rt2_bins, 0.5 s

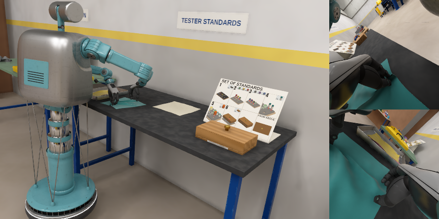R 467 -293 21, 0 0 -100, 37 93 0, 43, tips 15 18 125, 21 76 125, 4 76 125. L 284 -222 17, -1 -1 -100, 37 93 -1, 0, tips 15 -37 125, 23 -52 126, 4 -53 127. Base. Camera -1222 -1170 548, 89 33 -30, 37 -93 8

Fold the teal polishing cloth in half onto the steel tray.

0 127 128 126 128 128 128 128 128 128 128 128 128 128 128 128 128 128 128 128 128 128 128 255 128 125 126 128 130 127 128 128 128 128 128 128
